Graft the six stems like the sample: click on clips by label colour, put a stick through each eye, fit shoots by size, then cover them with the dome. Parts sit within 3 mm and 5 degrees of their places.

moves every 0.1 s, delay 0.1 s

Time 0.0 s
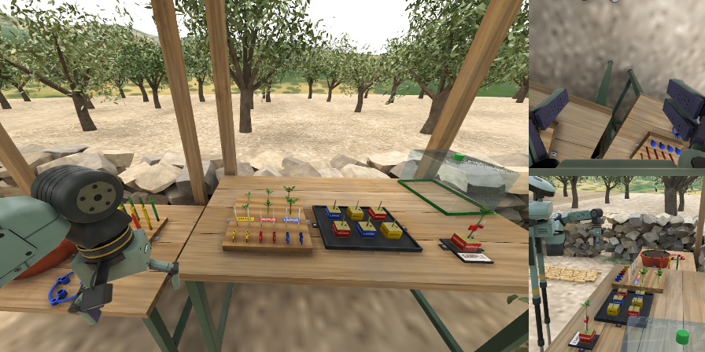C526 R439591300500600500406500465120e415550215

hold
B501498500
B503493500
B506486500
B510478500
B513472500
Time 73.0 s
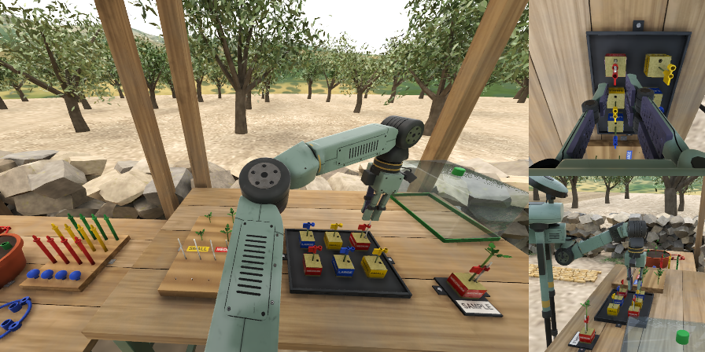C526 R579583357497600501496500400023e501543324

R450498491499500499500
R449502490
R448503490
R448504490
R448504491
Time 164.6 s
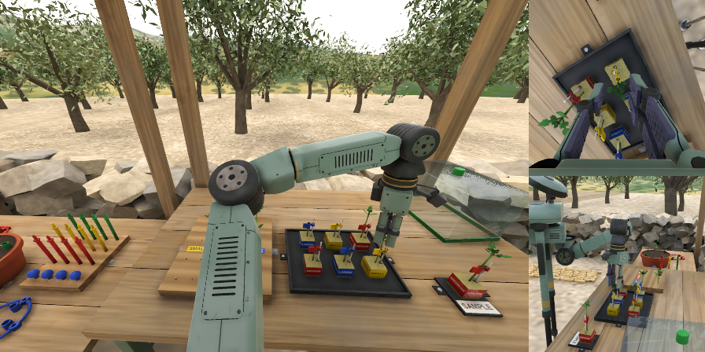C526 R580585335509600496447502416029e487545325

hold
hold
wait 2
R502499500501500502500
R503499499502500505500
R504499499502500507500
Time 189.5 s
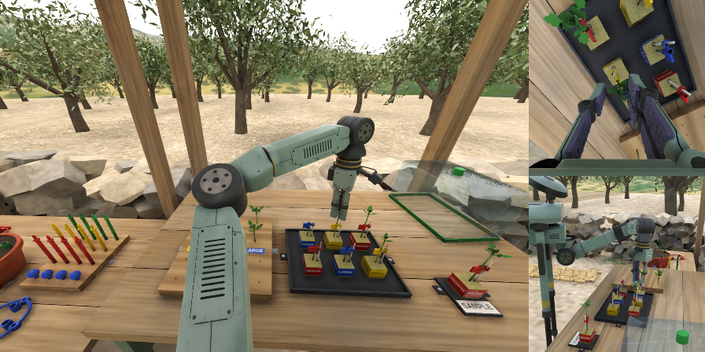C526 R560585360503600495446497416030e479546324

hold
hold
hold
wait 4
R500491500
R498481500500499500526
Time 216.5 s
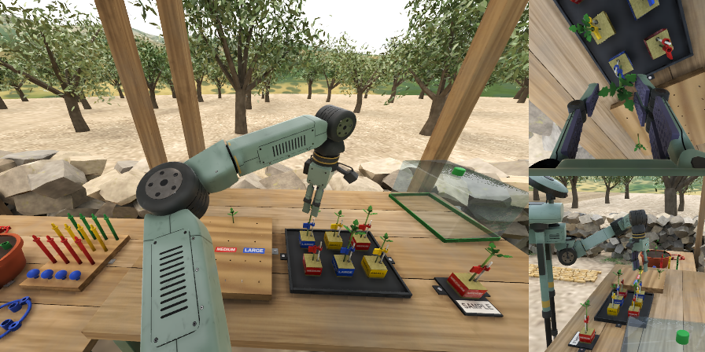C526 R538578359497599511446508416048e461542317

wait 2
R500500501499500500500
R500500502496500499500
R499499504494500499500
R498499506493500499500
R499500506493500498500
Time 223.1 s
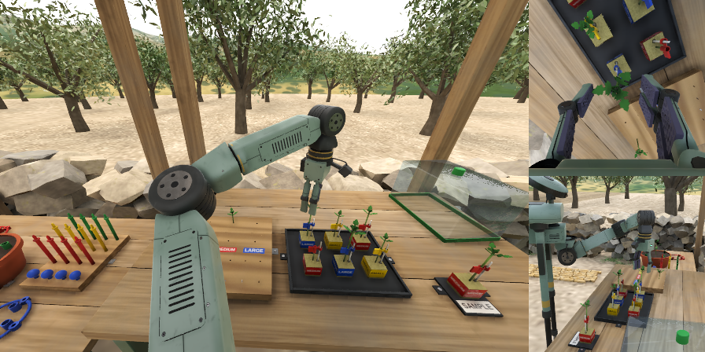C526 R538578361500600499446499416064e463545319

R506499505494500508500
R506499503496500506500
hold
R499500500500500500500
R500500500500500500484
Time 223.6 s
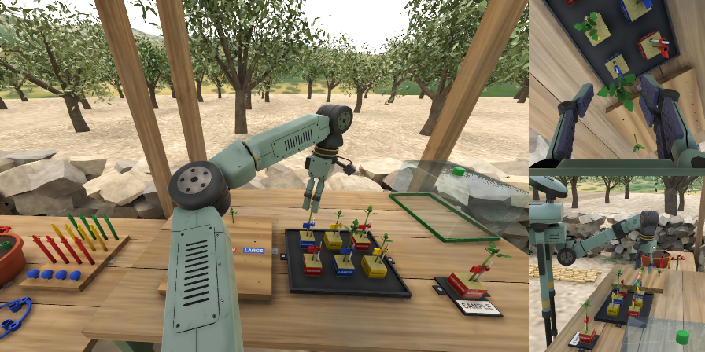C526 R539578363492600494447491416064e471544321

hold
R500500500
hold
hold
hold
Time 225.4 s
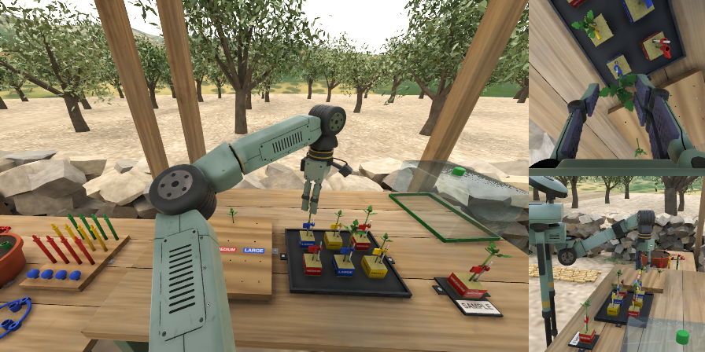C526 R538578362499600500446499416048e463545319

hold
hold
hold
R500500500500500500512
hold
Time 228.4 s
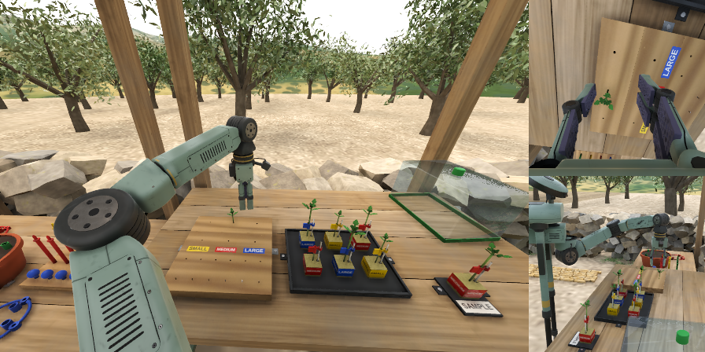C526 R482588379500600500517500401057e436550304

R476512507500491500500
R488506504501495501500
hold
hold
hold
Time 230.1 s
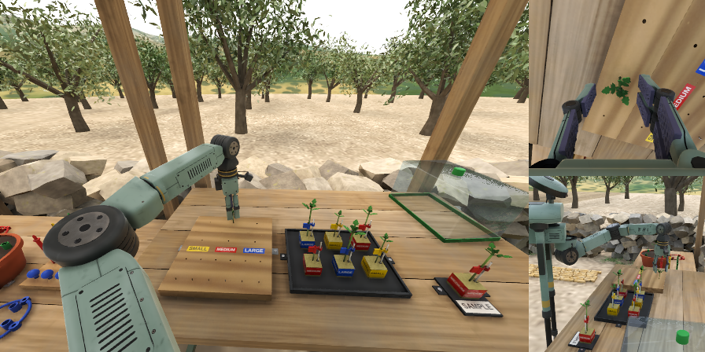C526 R470602383500600500532500405057e431556302

R500500500500500500480
hold
hold
hold
hold
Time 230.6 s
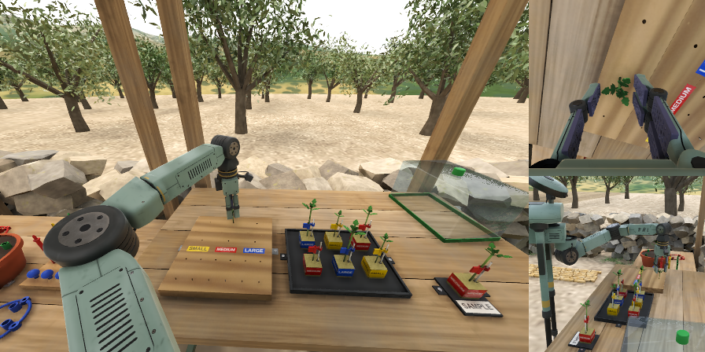C526 R470602383500600500532500405041e431556302

hold
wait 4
R500499500
R500496500
R500492500
R500489500
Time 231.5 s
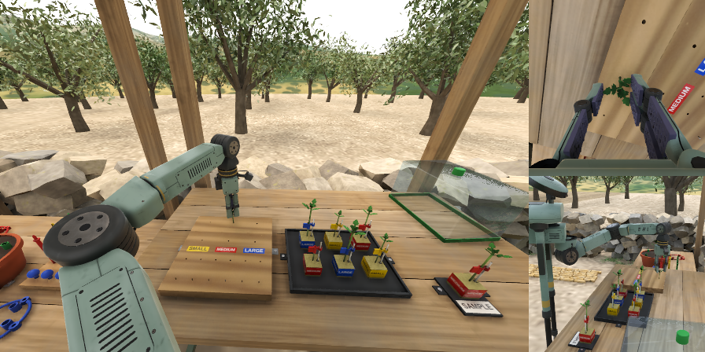C526 R470601383500600500532500405037e431556302

R500488500
R500487500
R500487500
R500491500
hold
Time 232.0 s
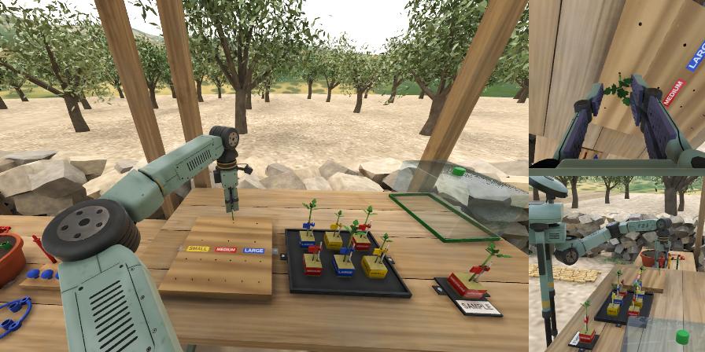C526 R470594383500600500532500405037e433553302

hold
hold
R506498496500502500500
R514494491500505500500
R523489484500508500500
R530486479499511500500
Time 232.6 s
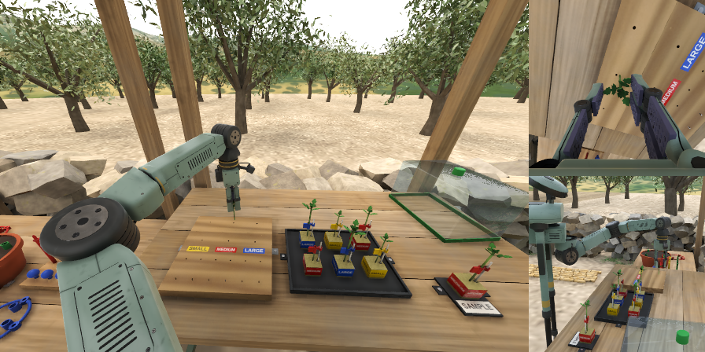C526 R473593381500600500529500404037e433552302

R536483476499513500500
R539482474500514500500
R540482473500514500500
R539482473500515500500
R539482474499514500500
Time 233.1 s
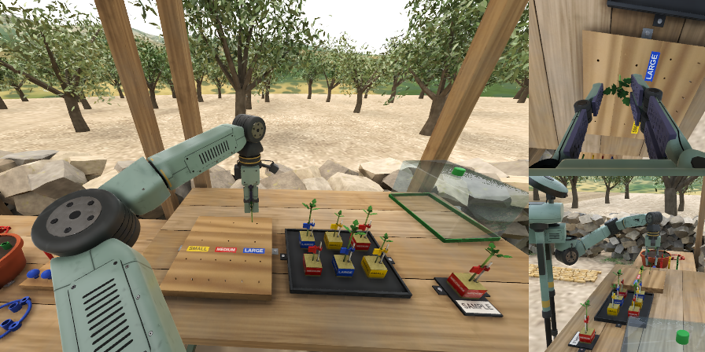C526 R492584368499600501505501400037e435546301

R540481473499514500500
R539482474500514500500
R539482474500514500500
R539483474499514500500
R540484473499515500500
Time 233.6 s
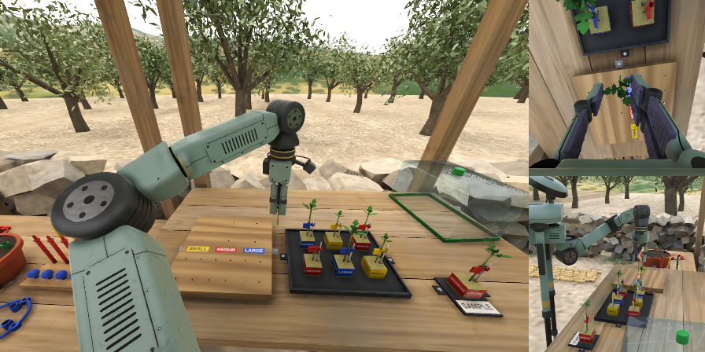C526 R513574353499600501478501402037e443540304

R541488472500515500500
R538495474500513500500
R530507480500512500500
R522518486500510500500
R511521492499507500500
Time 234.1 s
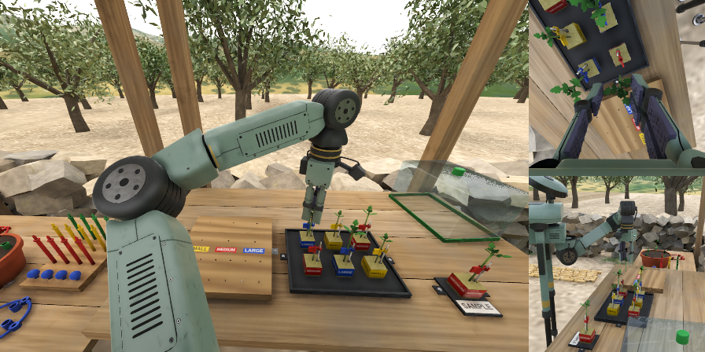C526 R533570340498600502454501411037e454537309

R504517497499505499500
R501509499500503499500
R500503500
hold
hold
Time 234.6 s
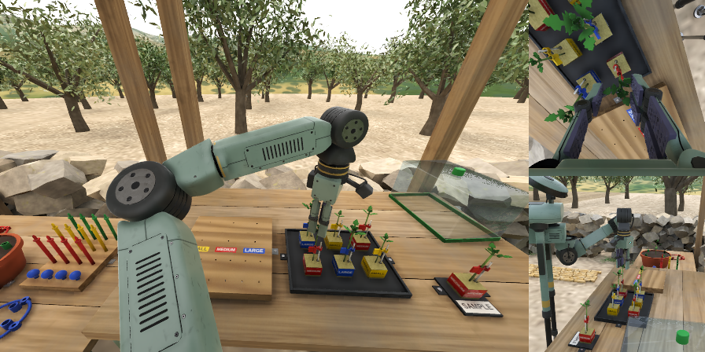C526 R537577337498600502446501416037e454540312

R500503501499500500500
R500506501
R500507500499500500500
R500507500
R500507500
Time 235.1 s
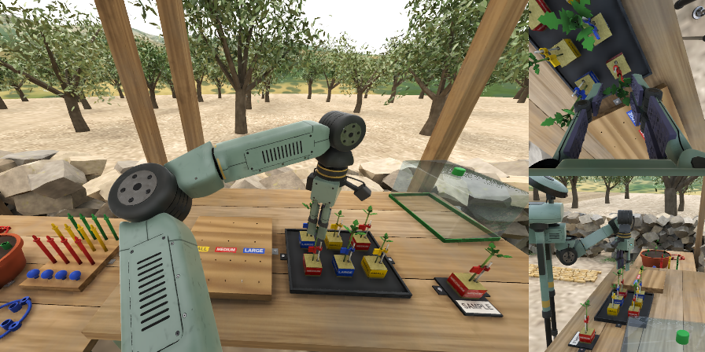C526 R537579337499600500446499416037e454541312

R500507500
hold
R499501500
hold
hold
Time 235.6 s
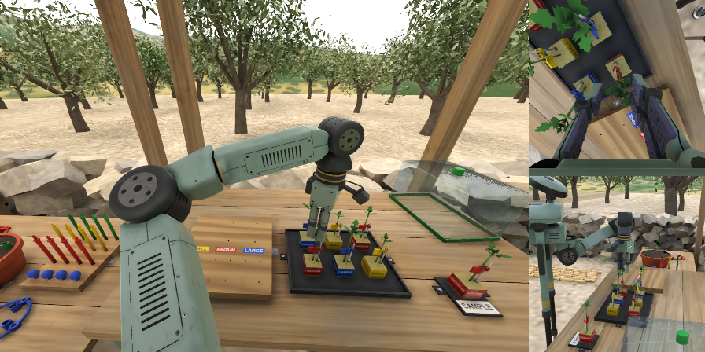C526 R536582337498600500446499416037e453542313

hold
R500500500500500500503
hold
hold
hold
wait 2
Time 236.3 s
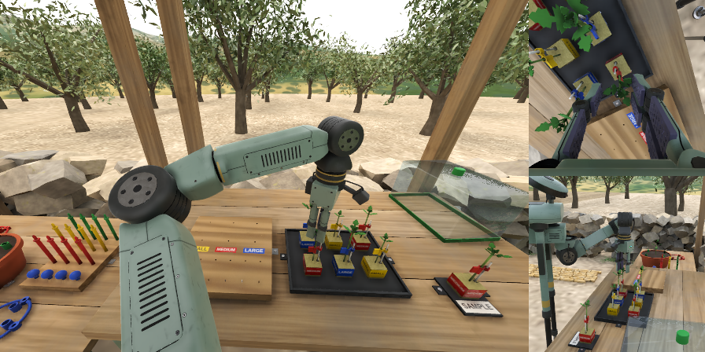C526 R536582337499600500446499416040e453542313

R500500500500500500512
hold
hold
hold
hold
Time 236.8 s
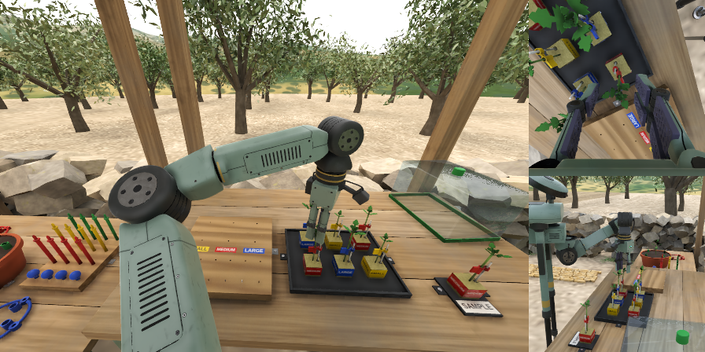C526 R536582337499600500446499416052e453542313

hold
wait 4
R499500501498500497500
R498500503496500495500
R497500504494500494500
R498500503495500495500
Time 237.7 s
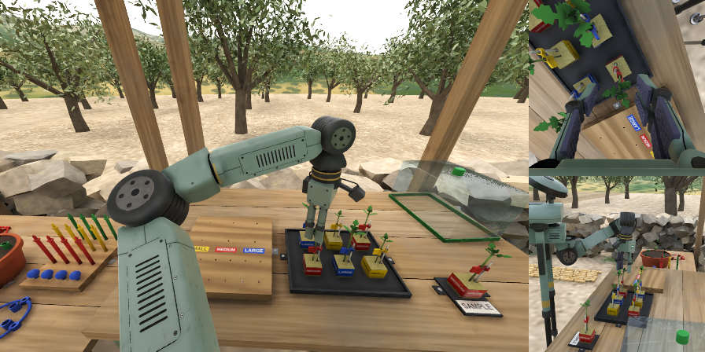C526 R536582338503600496446499416052e452544313

R499500501497500497500
hold
R500500500
R500500500500500500485
hold
hold
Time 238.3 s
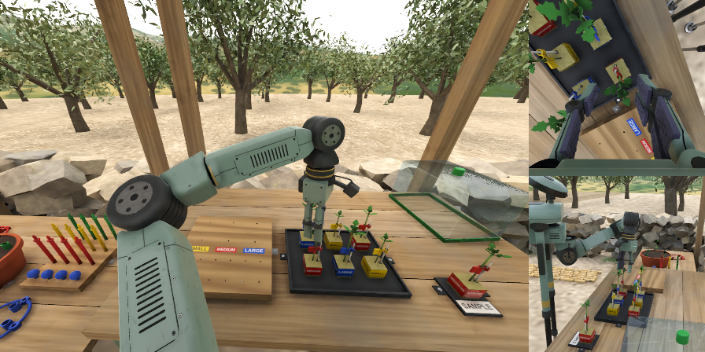C526 R535582339507599492446497416052e450547313

hold
hold
hold
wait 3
R501499499502500502500
R502498498504500504500
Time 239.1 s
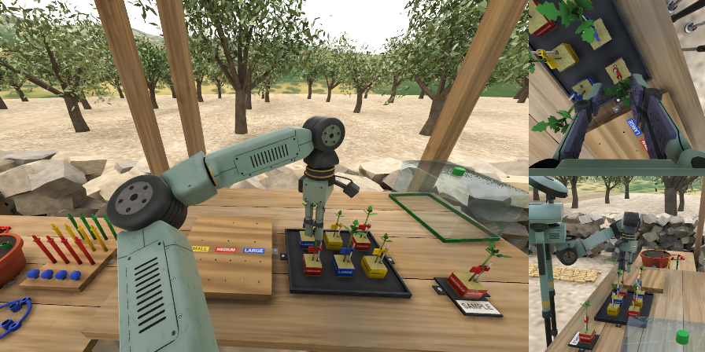C526 R535582339507599492446497416037e450547313

R503498497505500505500
R503500497504500505500
R502502498502500503500
R500502499501500501500
R500502500
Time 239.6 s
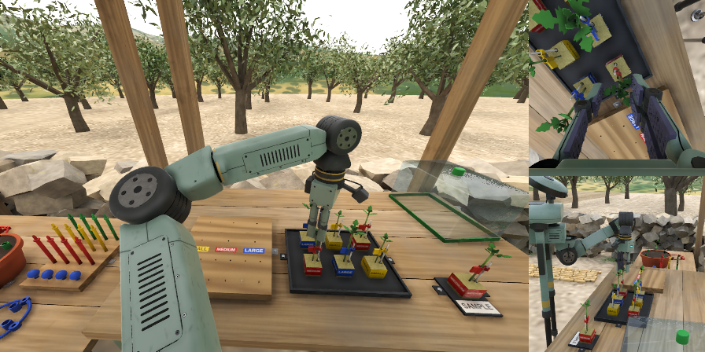C526 R537581337500600499446499416037e453543313

R500501500500500500503
hold
hold
hold
hold
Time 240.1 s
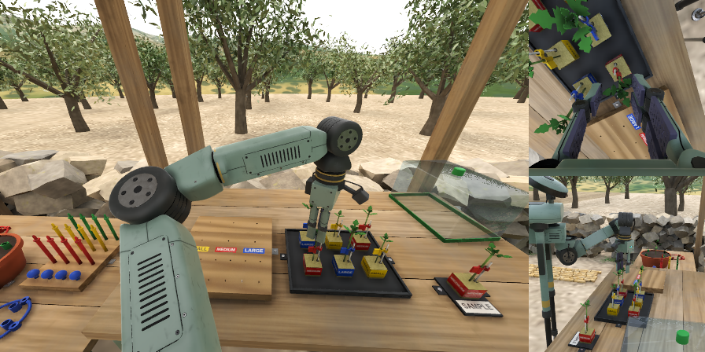C526 R537582337499600499446499416040e453543313

hold
R500500500500500500512
hold
hold
hold
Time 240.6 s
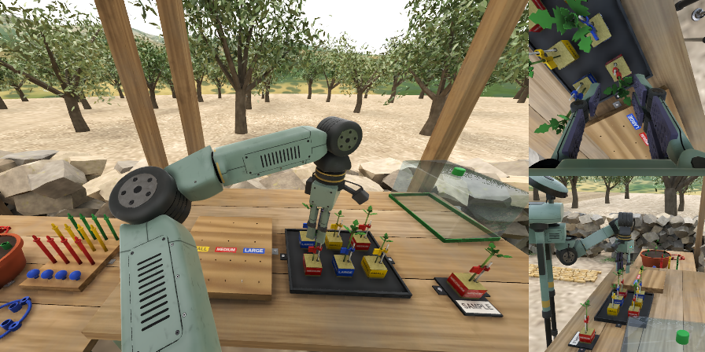C526 R537582337499600499446499416047e453543313

hold
hold
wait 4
R500491500
R500481501500499499514
R501474501499496498500
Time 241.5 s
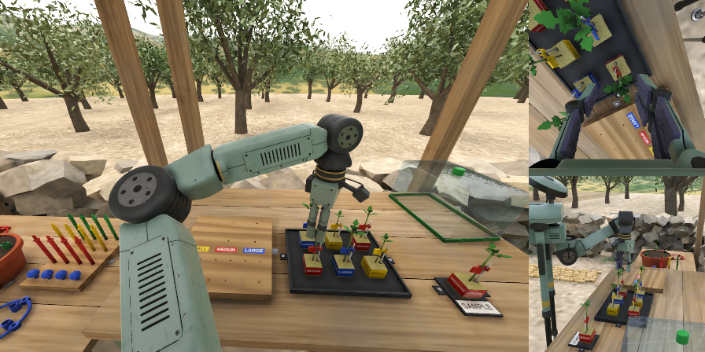C526 R537579337500600499446499416052e453542312

R504473502498492496500
R510475506497487495500
R516479511497484493500e512498505
R522486515497483492500e514507511
R524492517498484492500e514507511
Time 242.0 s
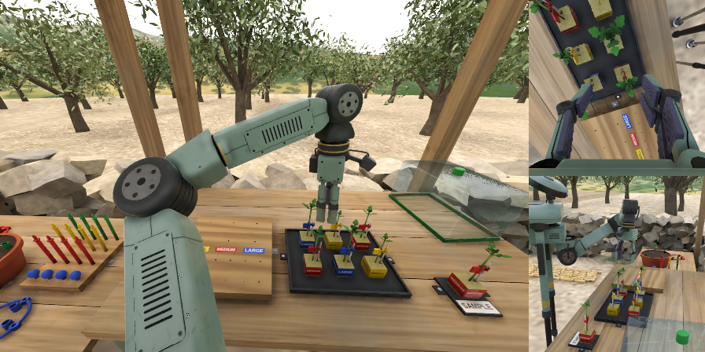C526 R542566341510599496466499406066e457538312

R524496517498484492500
R525496517499483492500e511507509
R525497517500484492500e511512512
R525497517500483491500e509509509
R525497517500483491500e509506507
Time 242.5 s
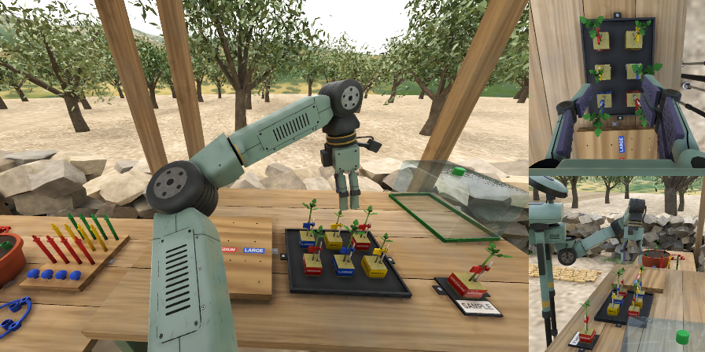C526 R555564350525597498496499400066e464542318

R524497517501484492500e511510509
R525497518502484492500e510509508
R525497518502483492500e509505505
R524496518503483492500e510508506
R524496517503484492500e511509507
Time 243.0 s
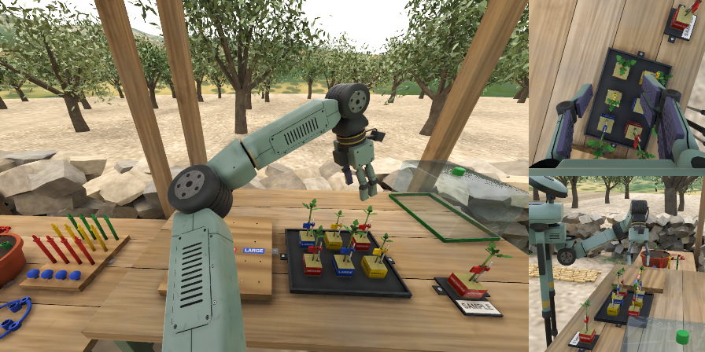C526 R569562360538592510527499404066e470546322

R525497518503483492500
R524496518504483492500
R524496517505484492500e513505505
R524496518505484493500e516507506
R524497518506483493500e516500503
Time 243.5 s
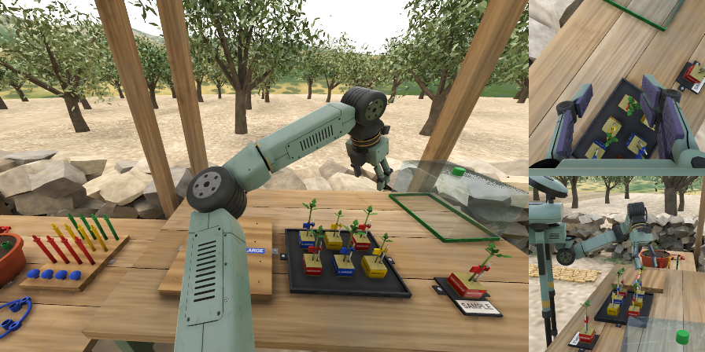C526 R582560369545584529555499416066e477548325

R524496518506483494500e516495500
R524496518506484494500e521501503
R524497518507484494500e524503504
R524497518507483495500e526502502
R524495518508483495500e531504502
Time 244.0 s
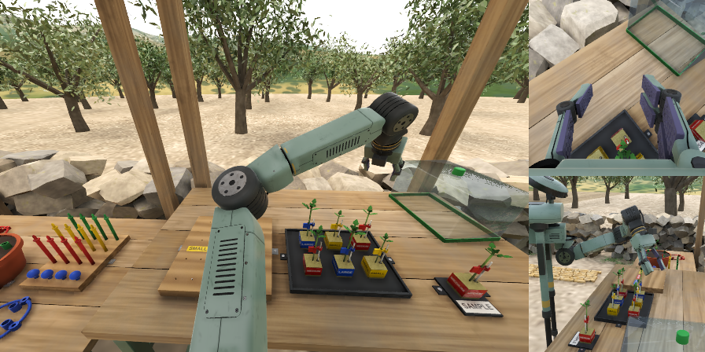C526 R595558379542575551578499438066e488549326

R523496517508484496500e532502500
R523497518508483496500
R523496518508483497500
R523496518508483497500
R523496518508483498500
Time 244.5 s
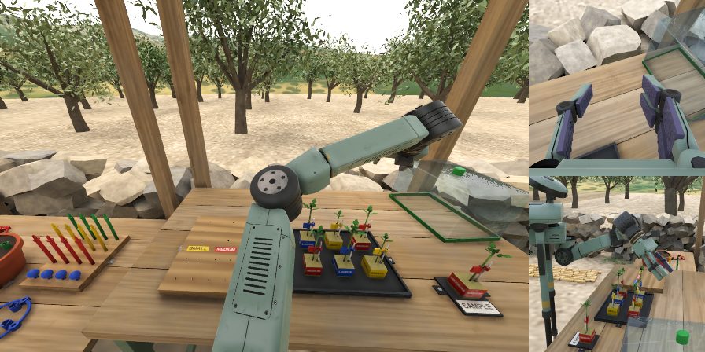C526 R608556389527564571594500465066e507548325

R523496518509484498500
R521496515509485499500
R516497512507488499500
R509497507504493500500
hold
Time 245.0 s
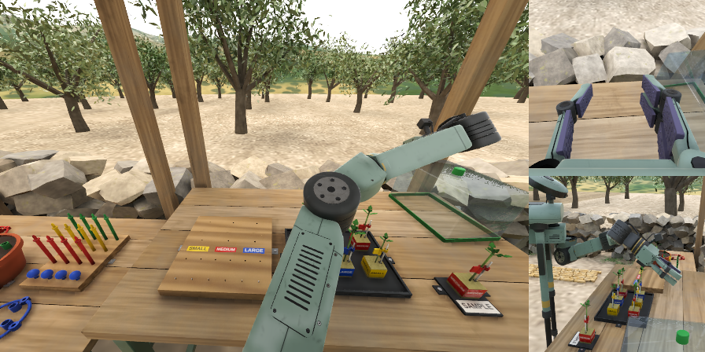C526 R619554397509554584600499490066e531548318

hold
hold
hold
hold
B499497500
B496492500
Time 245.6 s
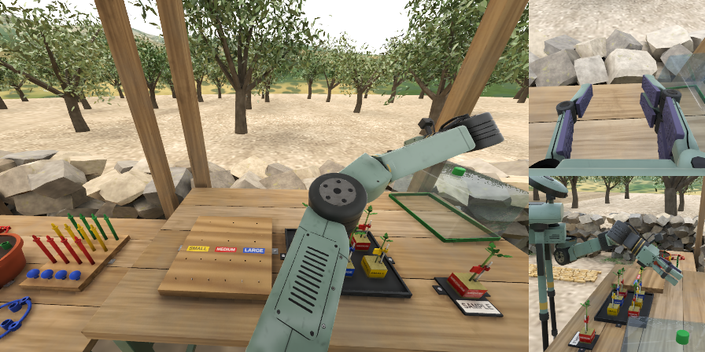C526 R619554398508553584600500491066e533548317

R501501500 B494485500
B491479500
B489475500
B487470500
B486466500
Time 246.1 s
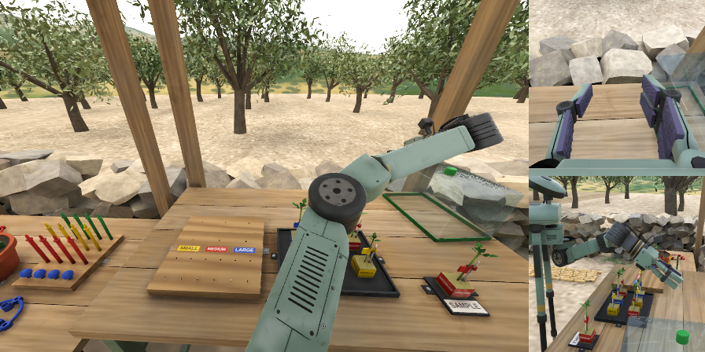C526 R619554398508553584600500491066e533548317

B484462500
B483460500
B482459500
B483460500
B483459500
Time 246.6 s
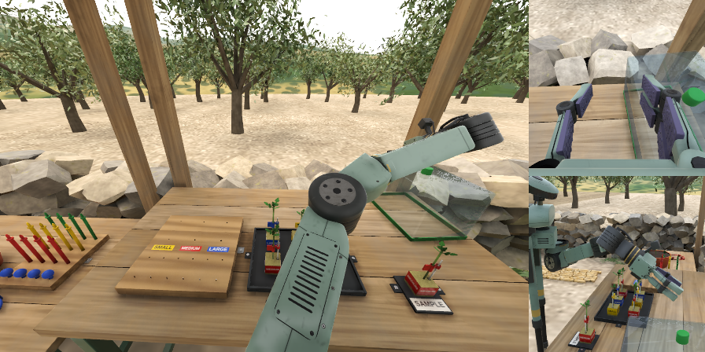C526 R619554397508553584600500491066e533548317

B483459501
B484462500
B485466500
B486469500
B488473500
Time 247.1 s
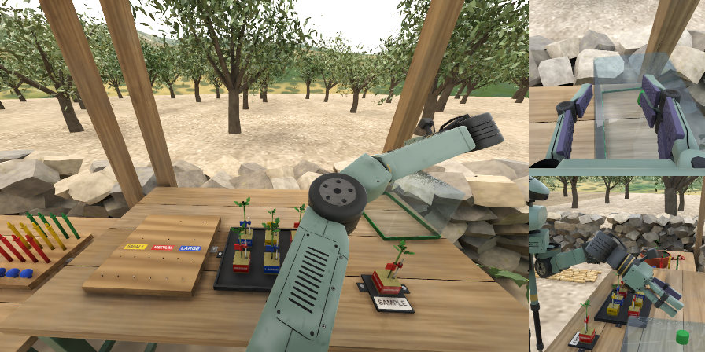C526 R619554397508553584600500491066e533548317

B491479500
B494484500
B496490500
hold
hold
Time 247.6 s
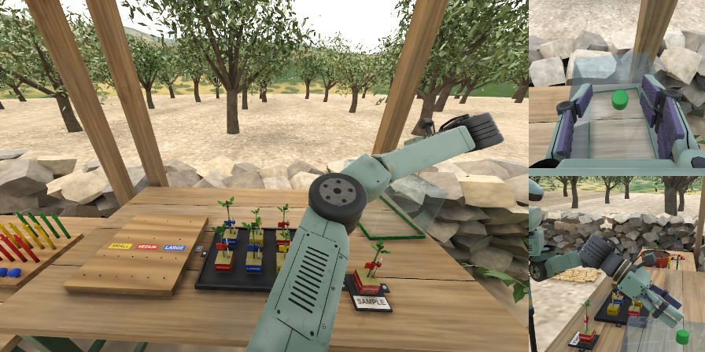C526 R619554398507553584600500491066e533548317

hold
hold
hold
hold
hold
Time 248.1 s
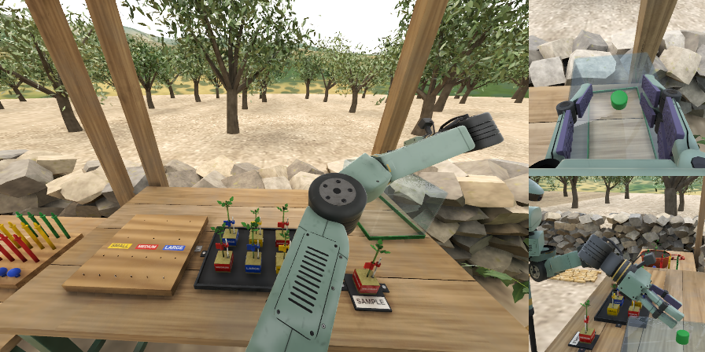C526 R619554398508553584600500491066e533548317

R502506506
R505513512
R505522512
R503526507
R500522503
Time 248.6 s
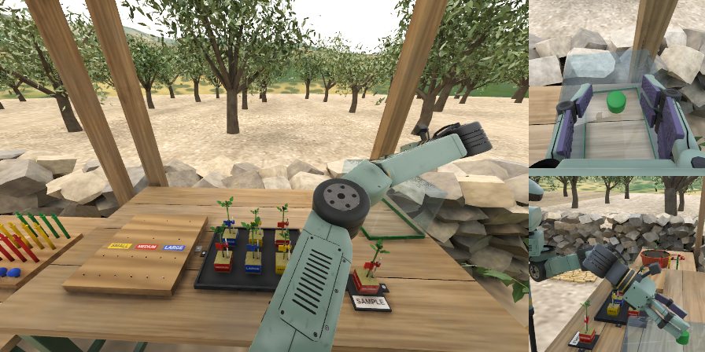C526 R621561401507553584600500491066e535551317

R500516501500500500460
R500508500500500500460
R501502499500500500460
R500500500500500500460
R500500500500500500460
